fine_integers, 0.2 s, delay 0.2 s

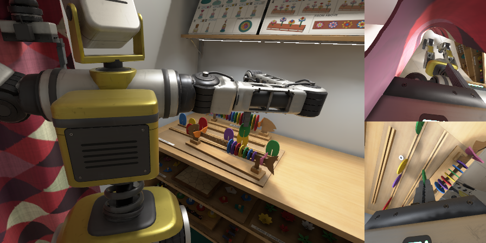R 292 -524 181, 1 -1 -100, -99 13 -1, 3. L 186 213 433, 0 0 -100, 0 -100 0, 110. Base. Camera -441 -54 520, 90 -21 -38, -21 -98 3
29197,-52386,18116,20682,-23639,138,333,18571,21252,43296,-31406,-29,-15,11000,0,0,0

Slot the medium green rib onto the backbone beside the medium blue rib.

27602,-44164,19301,27038,-15888,5,0,18604,21240,43308,-31411,-27,-21,11000,-9,-1,0
